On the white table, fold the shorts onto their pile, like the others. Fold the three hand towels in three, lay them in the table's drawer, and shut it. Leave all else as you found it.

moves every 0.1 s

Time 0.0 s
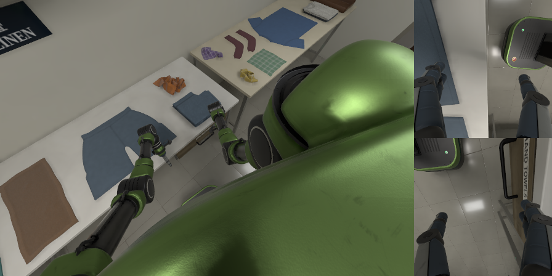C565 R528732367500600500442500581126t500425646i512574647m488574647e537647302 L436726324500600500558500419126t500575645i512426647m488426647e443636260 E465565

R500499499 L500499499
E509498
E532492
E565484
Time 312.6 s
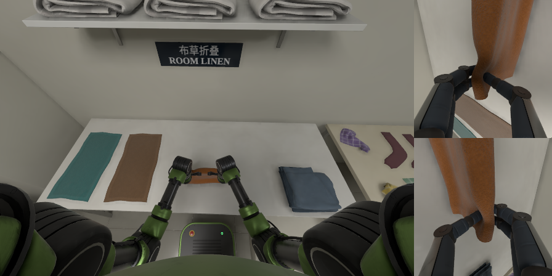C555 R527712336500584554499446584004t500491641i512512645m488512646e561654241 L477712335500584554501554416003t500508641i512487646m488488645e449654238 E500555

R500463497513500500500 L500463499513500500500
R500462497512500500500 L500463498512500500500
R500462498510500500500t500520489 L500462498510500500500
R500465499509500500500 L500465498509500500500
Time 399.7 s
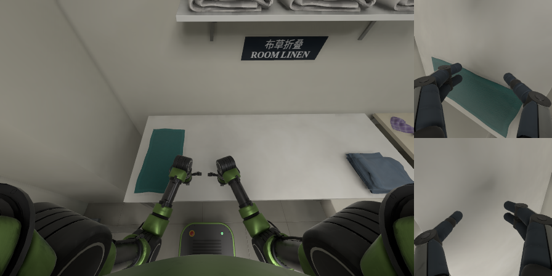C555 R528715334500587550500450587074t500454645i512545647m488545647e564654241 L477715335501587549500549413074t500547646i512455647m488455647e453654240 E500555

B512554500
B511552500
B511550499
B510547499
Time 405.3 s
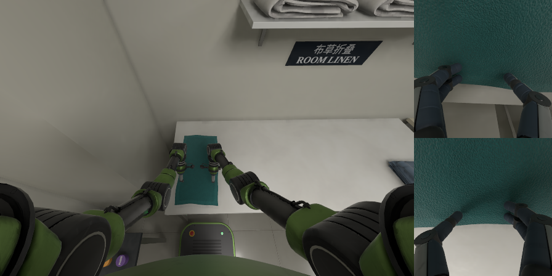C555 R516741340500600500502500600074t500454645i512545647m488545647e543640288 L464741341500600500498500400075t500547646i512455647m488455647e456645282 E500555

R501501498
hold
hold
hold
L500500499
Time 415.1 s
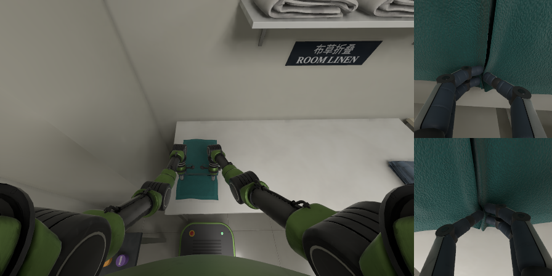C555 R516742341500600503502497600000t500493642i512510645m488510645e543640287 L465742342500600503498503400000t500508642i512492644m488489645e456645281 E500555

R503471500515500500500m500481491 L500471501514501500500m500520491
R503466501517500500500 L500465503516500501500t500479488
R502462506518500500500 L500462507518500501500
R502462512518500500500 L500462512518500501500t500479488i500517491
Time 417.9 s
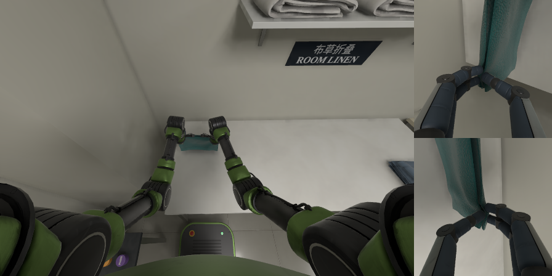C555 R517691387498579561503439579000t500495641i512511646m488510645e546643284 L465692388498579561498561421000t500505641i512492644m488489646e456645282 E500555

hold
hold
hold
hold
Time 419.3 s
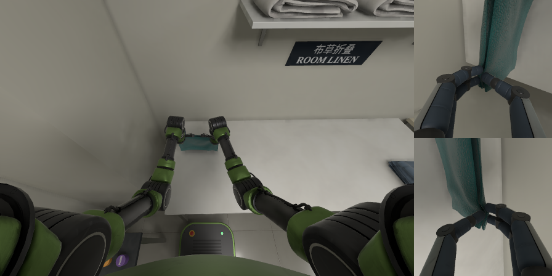C555 R517691387498579561503439579000t500495641i512511646m488510645e546643284 L465692388498579561498561421000t500505641i512492644m488489646e456645282 E500555

hold
hold
hold
hold
hold
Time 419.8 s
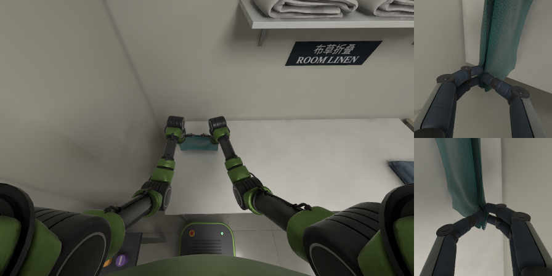C555 R517691387498579561503439579000t500495641i512511646m488510645e546643284 L465692388498579561498561421000t500505641i512492644m488489646e456645282 E500555

R501501495 L500501495
R501504491501500500500 L500503491
R501508484 L499507484501500501500
R501511479 L499510478
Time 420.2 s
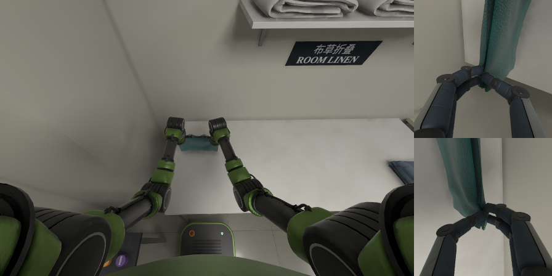C555 R517692385498579562503438579000t500495641i512511646m488510645e547644282 L465693386498579561497561421000t500505641i512492644m488489646e456646280 E500555

R500514473501500500500 L499513472
R500516469 L499516468501500501500
R500519466502500500500 L498518466502499500500
R500520465 L498519465
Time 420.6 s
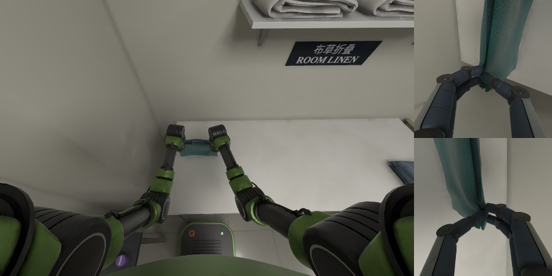C555 R517697377498578563503437578000t500495641i512511646m488510645e549647274 L465697378498578562497562422000t500505641i512492644m488489646e455649271 E500555

R500521465502500501500 L499520465502500500500
R500521465502499501500 L499520465502500501500
R500522465502500500500 L499521466502500501500
R500521466502500500500 L499521466502500501500
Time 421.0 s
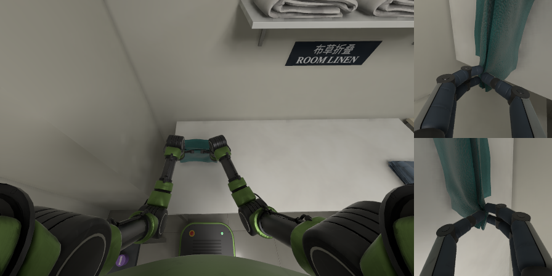C555 R516704367497577564503436577000t500495641i512511646m488510645e552651264 L465703368497577564497564423000t500505641i512492644m488489646e453652260 E500555

R501522466502500500500 L499522466502500500500
R500522466502500500500 L499522466503500500500
R500523465502500500500 L499522466
R500522466503500500500 L499522466503500500500
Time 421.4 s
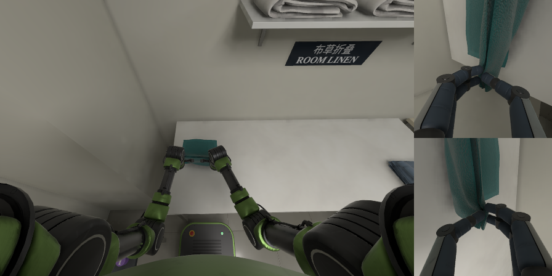C555 R516710357498575566503434575000t500495641i512511646m488510645e555653255 L465710358497575566497566425000t500505641i512491644m488489646e452654249 E500555

R500522465 L498522466
R501522465502500500500 L498522466502500500500
R500521465502500500500 L499521465502500501500
R500521465502500500500 L499521465
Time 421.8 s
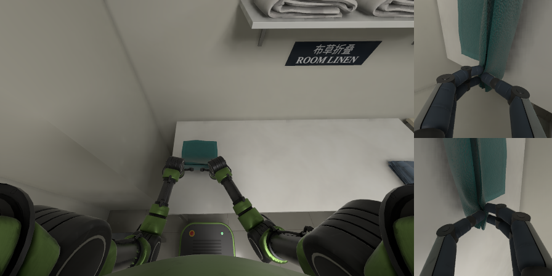C555 R516717347498574568503432574000t500495641i512511646m488510645e559654246 L464717348498574568497568426000t500505641i512491644m488489646e450654239 E500555

R500521465502500500500 L499520465502500500500
R501521465 L499520465502500500500m500522489
R501521465501500500500 L499520465
R500521465501500500500 L499521465
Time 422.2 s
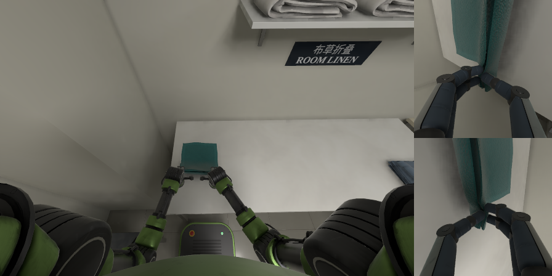C555 R516723337498572569503431572000t500495641i512511646m488510645e563654239 L464723338497572569497569428000t500505641i512491644m488489646e448653229 E500555

R500521464501500500500 L498521465501500500500i500519491
R500521464501500500500 L498520464
R501520463502500500500 L499519464501500500500
R501519463 L499518463
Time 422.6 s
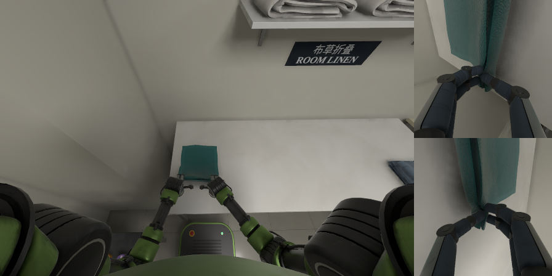C555 R516729326498571570503430571000t500495641i512511646m488510645e567654234 L464729327497572570497570428000t500505641i512492645m488489646e445652221 E500555

R501518463 L499518463501500500500
R500517462 L498517462
R501516461 L498515462501500500500
R500514462 L498514462
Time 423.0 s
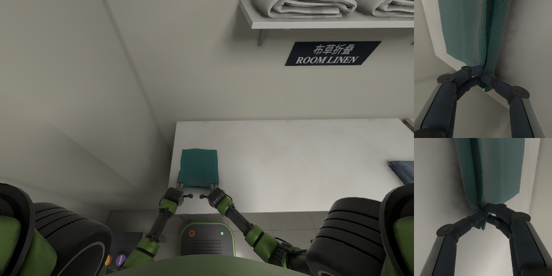C555 R515735316498570571503429571000t500495641i512511646m488511646e573653230 L464734316497571570497570429000t500505641i512492645m488489646e441650214 E500555

R501513464500499500500 L499512464
R501510467 L499510467
R501508473 L499508473
R501506479500500500500 L499506480
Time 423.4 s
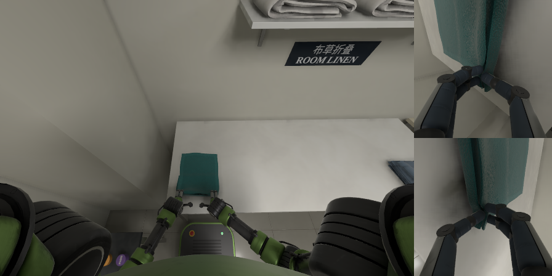C555 R515738306497570571503429570000t500495641i512511646m488511645e578652228 L464738307498570571497571430000t500505641i512492645m488489646e437647208 E500555

L499504487
hold
hold
R501501498 L499501498
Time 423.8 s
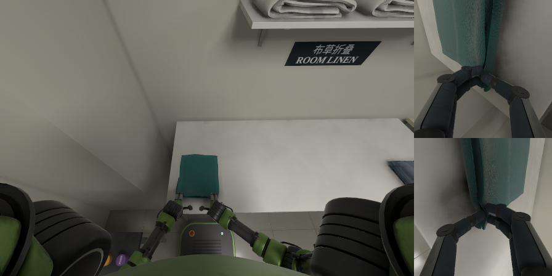C555 R515739303497570571503429570000t500495641i512511646m488511645e580651228 L464738303498570571497571429000t500505641i512492645m488489646e435646207 E500555

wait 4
R501501498t500518490i500480491m500481491 Lt500482490i500517492m500520490
Rt500515492i500483492m500484492 Lt500486493i500514494m500517492
Rt500514493i500484493m500485493 L500500498500499501500t500488494i500512494m500516493
R501500498t500509496i500488494m500489495 Lt500492497i500508496m500511495
R501500497t500496502i500498499m500499499 L500500497t500504502i500499500m500502499
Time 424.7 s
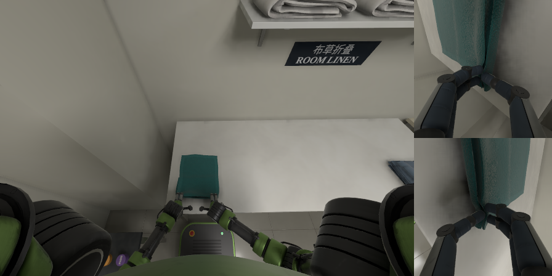C555 R515739302497570571503429570000t500495641i512512646m488511646e580651228 L464738303497570571497571430000t500506641i512492645m488489646e434646207 E500555

Rt500488504i500505500m500505501 Lt500512504i500492501m500495500
Rt500487504i500506501m500506501 Lt500513504i500491502m500490502
Rt500490503i500506501m500506501
Rt500496501i500503500m500503500 L500500499m500497501
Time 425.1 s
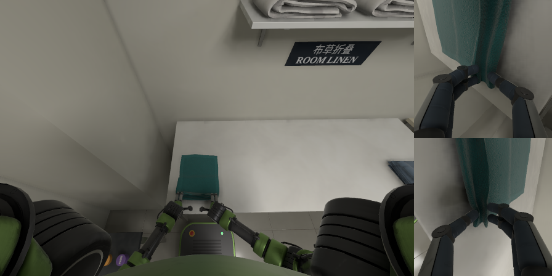C555 R516739302497570571503429570017t500482645i512517647m488516647e581651228 L463738303496570571497571429016t500517645i512484647m488484646e434646207 E500555

Rt500499500i500501500m500501500 Lt500501500i500499500m500499500
Rt500498500i500503500m500503500 Lt500503500i500497500m500497500
hold
R499499499i500502500
hold
Rt500497500i500503500m500503500 Lt500503500i500496500m500497500
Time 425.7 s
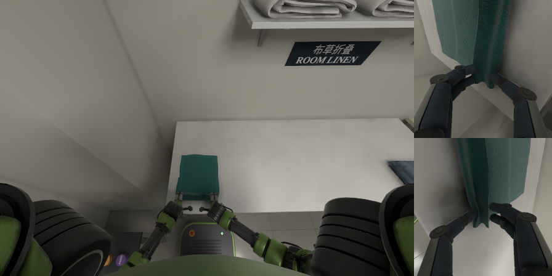C555 R515739301497570571503429570024t500479646i512520647m488520647e581651228 L463739303496570571497571429024t500521646i512480647m488480647e434646207 E500555

Rm500503500 L500499499i500497500m500497500
hold
hold
R501499499t500496500i500504500m500504500 Lt500503500i500496500m500496500
Ri500503500 Lt500503500
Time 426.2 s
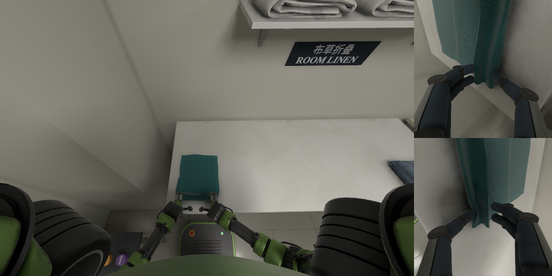C555 R515738301497570571503429570031t500476646i512523647m488523647e581651228 L463738302496570571497571429030t500524646i512477647m488477647e434646206 E500555

R501498499i500503500 L500498499t500503500
R500496497t500497500i500503500m500503500 L500496496t500503500i500497500m500497500
R500491493 L500491493
R500482485 L500481486t500502500
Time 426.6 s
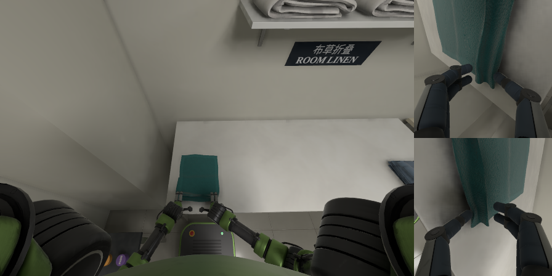C555 R515737301497570571503429570039t500471646i512527647m488527647e582651228 L463737301496571571497571429038t500528646i512473647m488473647e433645205 E500555

R500472480499500500500t500497500i500503500m500503500 L500472481t500503500i500497500m500497500
R500467486498500500500i500503500m500503500 L500466486498500500500t500503500i500497500m500497500
R500465498496500500500t500497500i500503500m500503500 L501465497496500500500t500503500i500497500m500497500
R500466513494500500500t500496500i500504500m500504500 L501466512494500500500t500504500i500496500m500496500
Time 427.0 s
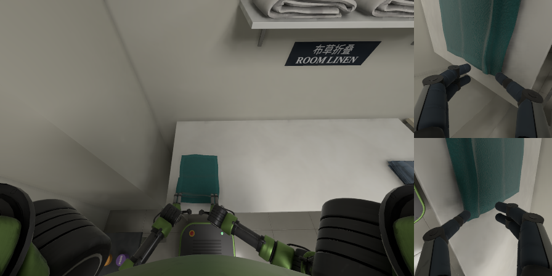C555 R515728296497572570503430572045t500469646i512530647m488530647e587649227 L463728297497572570497570428044t500531646i512470647m488470647e429642201 E500555

R500467524494500499500 L501467524494500500500
R500470532493500499500t500495500i500506500m500506500 L501470532494500500500t500506500i500494500m500494500
R501474537494500499500t500497500i500504500m500504500 L501474537493500500500t500503500i500497500m500497500
R502482540493501500500t500494500i500506500m500506500 L500482540493500500500t500506500i500494500m500494500
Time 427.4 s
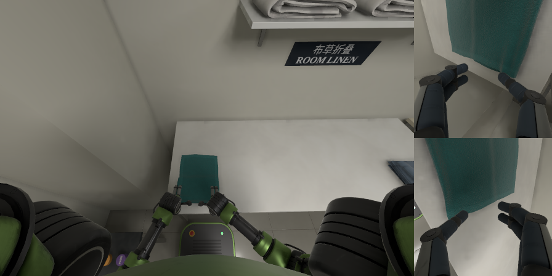C555 R515719304498577564502436577054t500464646i512535647m488535647e580651225 L464719305497576565497565424054t500536646i512465647m488465647e436645204 E500555

R501488542493501500500t500497500i500503500m500503500 L500489543493500500500t500503500i500496500m500496500
R501494545492500500500t500495500i500505500m500505500 L500494545492500500500t500505500i500494500m500494500
R501497548492500499500 L501497548492500499500i500496500m500496500
R501499550492500499500t500495500i500505500m500505500 L501498550492500499500t500505500i500496500m500495500
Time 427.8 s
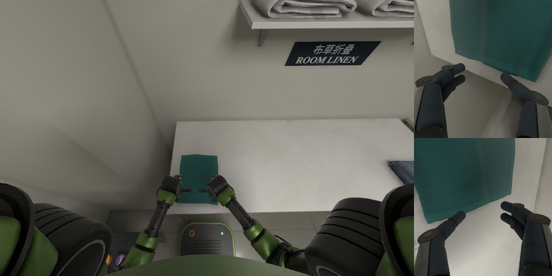C555 R516716318498582558502442582064t500459646i512540647m488540647e569653232 L464716319497581558497558419064t500541646i512459647m488460647e444651218 E500555

R501499551493500499500 L501499550492500500500i500496500
R502499547493500500500t500496500i500504500m500504500 L501499547493500500500t500504500m500497500
R502499542494500500500i500503500m500503500 L501498542494499500500i500497500m500497500
R502499533495500500500 L501498533495500500500
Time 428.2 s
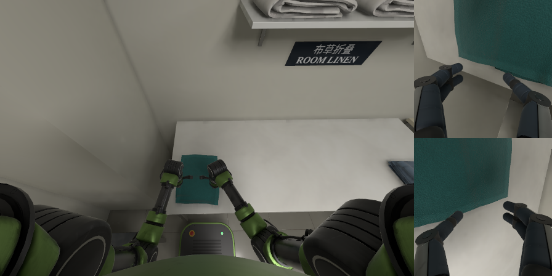C555 R516716332498586551502449586073t500454646i512544647m488544647e560654244 L464716333498586551497551414073t500546646i512456647m488456647e449654235 E500555

R501498524 L500498524
R500498514 L500499514498500500500
hold
R500499502 L501499502
